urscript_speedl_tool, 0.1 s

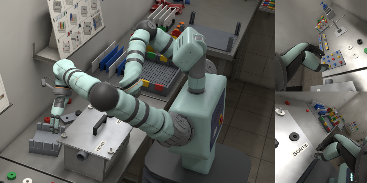R 87 1058 1566, 6 100 -3, 19 2 98, 10, tips 13 27 104, 19 46 104, 5 53 104. L -186 1005 1327, 0 100 0, 2 0 100, 30, tips 13 -18 105, 21 -60 105, 6 -60 105. Base. Camera 1256, 6 53 85, 99 -11 0

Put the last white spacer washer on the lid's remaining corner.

speedl(in_tool([0.000, 0.000, 0.000, 0.00, 0.00, 0.00]), a=5) # right
rq_move(255) # right
set_thumb([0.000, 0.000, 0.000]) # right
set_index([0.000, 0.000, 0.000]) # right
set_middle([0.000, 0.000, 0.000]) # right
speedl(in_tool([0.000, 0.000, 0.000, 0.00, 0.00, 0.00]), a=5) # left
rq_move(160) # left
set_thumb([0.000, 0.000, 0.000]) # left
set_index([0.000, 0.000, 0.000]) # left
set_middle([0.000, 0.000, 0.000]) # left
set_base([0.000, 0.000, 0.00])
